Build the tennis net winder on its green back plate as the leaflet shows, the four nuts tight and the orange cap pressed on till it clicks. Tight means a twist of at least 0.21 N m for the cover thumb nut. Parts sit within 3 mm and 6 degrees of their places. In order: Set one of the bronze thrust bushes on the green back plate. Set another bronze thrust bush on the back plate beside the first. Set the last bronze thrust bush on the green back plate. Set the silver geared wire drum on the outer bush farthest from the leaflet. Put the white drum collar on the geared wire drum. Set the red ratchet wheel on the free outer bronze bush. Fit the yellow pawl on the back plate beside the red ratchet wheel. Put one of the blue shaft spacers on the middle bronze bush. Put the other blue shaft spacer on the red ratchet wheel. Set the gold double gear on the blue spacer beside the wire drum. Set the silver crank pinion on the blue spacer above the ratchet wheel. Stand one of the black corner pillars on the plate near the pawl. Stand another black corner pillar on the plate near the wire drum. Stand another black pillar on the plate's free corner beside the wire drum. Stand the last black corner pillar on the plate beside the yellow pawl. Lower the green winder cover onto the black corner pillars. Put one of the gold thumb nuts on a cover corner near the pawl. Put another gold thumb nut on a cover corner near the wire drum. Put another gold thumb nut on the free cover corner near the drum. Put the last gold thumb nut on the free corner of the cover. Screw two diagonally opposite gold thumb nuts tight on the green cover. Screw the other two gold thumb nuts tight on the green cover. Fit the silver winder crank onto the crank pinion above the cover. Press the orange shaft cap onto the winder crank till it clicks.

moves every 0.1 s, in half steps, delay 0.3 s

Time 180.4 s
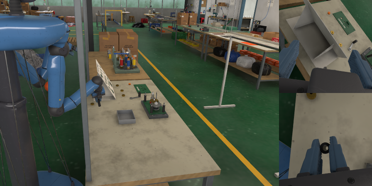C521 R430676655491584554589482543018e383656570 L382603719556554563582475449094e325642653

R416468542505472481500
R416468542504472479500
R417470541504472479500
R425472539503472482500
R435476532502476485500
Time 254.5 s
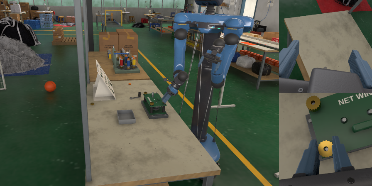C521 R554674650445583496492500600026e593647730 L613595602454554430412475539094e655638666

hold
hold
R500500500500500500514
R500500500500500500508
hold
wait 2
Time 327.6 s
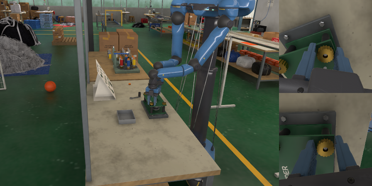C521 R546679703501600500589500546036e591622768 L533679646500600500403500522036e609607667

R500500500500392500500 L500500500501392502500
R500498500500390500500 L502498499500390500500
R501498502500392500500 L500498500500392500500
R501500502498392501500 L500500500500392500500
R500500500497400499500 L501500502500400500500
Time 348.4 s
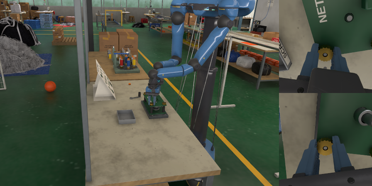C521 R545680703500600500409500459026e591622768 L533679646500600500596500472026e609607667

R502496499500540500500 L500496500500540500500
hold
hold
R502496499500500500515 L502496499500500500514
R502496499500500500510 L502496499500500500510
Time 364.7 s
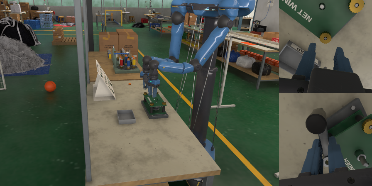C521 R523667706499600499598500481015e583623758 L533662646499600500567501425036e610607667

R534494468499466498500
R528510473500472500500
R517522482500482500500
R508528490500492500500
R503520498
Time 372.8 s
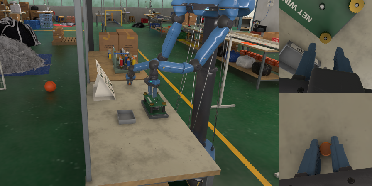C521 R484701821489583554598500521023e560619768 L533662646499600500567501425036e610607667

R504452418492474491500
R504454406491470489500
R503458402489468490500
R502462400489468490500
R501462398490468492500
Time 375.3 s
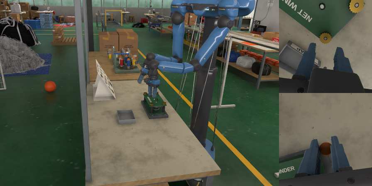C521 R510659711461592490489506599023e593622767 L533662646499600500567501425036e610607667

R560504438498468513500
R556508442498470513500
R549514449498474513500
R535518465499482510500
R520520479499490505500
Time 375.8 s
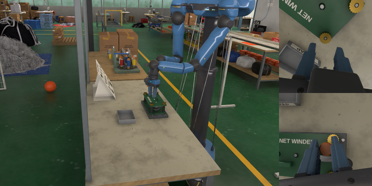C521 R527660694456587476457504590023e595621775 L533662646499600500567501425036e610607667

R508514490498494501500
R503504498
hold
hold
R502508499501500502500
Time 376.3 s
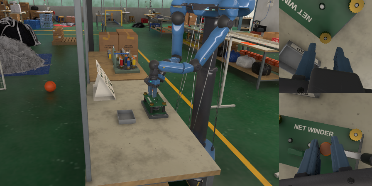C521 R535664685454583468444500583023e593621777 L533662646499600500567501425036e610607667

R503516498
R502516499
R500514500
R500514500
R500512500
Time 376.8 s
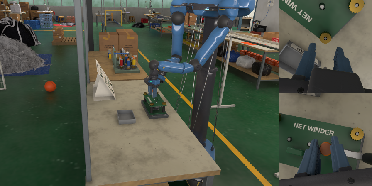C521 R535666685454583469444500583023e593621777 L533662646499600500567501425036e610607667

R500512500
R500512500
R501516502
R501522502
hold
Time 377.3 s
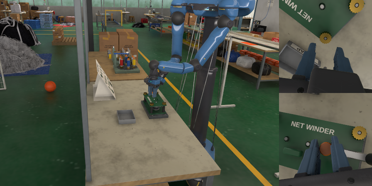C521 R535669685453583468444500583023e593621777 L533662646499600500567501425036e610607667

hold
hold
R500512500
R500506500
R500500500
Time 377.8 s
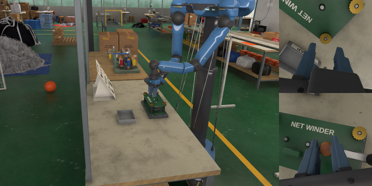C521 R535669685452582468444500583023e593621778 L533662646499600500567501425036e610607667

R500496500
hold
hold
hold
R502496499500500500514
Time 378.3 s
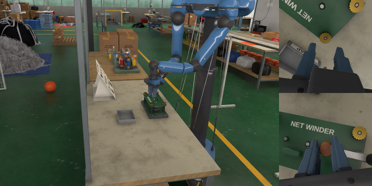C521 R535669685454583469444500583023e593621778 L533662645499600500567501425036e610608667

R502496499500500500507
hold
hold
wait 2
R501494502
R499480503
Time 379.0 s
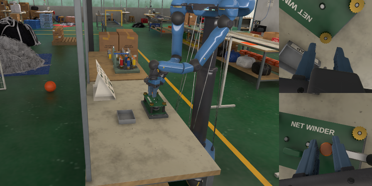C521 R535669685454583468444500583030e593621777 L533662646499600500567501425036e610607667

R502462508
R509450515
R518442526500500500530
R525436537
R524438539
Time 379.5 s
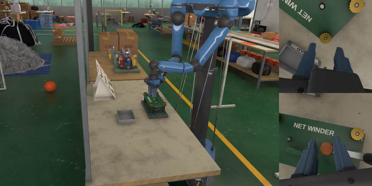C521 R535664685454583468444500583030e593621778 L533662646499600500567501425036e610607667

R522448536
R518462529
R512474520
R507484512
R503492505
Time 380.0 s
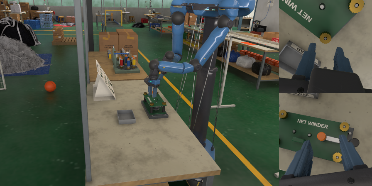C521 R541648694454583468444500583057e595619786 L533662646499600500567501425036e610607667

hold
hold
hold
hold
hold
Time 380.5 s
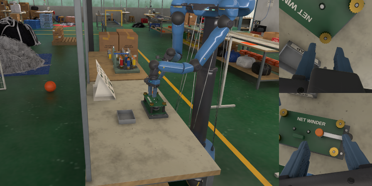C521 R543644698454583468444500583060e595618789 L533662646499600500567501425036e610607667

hold
hold
hold
hold
hold
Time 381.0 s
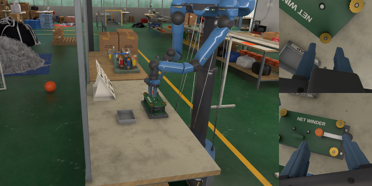C521 R543644698454583468444500583060e595618789 L533662646499600500567501425036e610607667

hold
hold
hold
hold
hold
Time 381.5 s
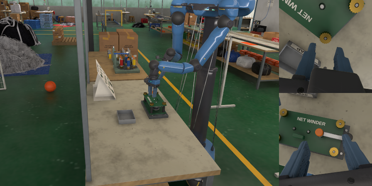C521 R543644698454583468444500583060e595618789 L533662646499600500567501425036e610607667

done
